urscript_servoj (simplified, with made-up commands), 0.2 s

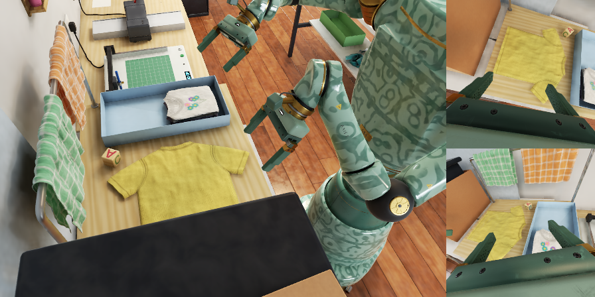R joints 61 65 -49 122 66 -61 53, 553 -251 252, 82 32 -47, 37 -93 0, 110. L joints 64 11 -46 106 89 -150 114, 540 69 212, 58 0 -81, -1 -100 0, 110. Torso joints 391. Base. Camera 773 517 795, -20 -61 -76, -95 30 1
right: servoj([1.0626, 1.1414, -0.8497, 2.1351, 1.1574, -1.0613, 0.9322])
right: rq_move(0)
left: servoj([1.1205, 0.1872, -0.7950, 1.8466, 1.5446, -2.6186, 1.9885])
left: rq_move(0)
set_torso([0.391])
set_base([0.000, 0.000, 0.0000])

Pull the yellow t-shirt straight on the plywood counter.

right: servoj([1.0647, 1.1383, -0.8502, 2.1386, 1.1555, -1.0683, 0.9382])
left: servoj([1.1195, 0.1914, -0.7934, 1.8511, 1.5482, -2.6197, 1.9899])
set_base([0.017, -0.050, 0.0515])
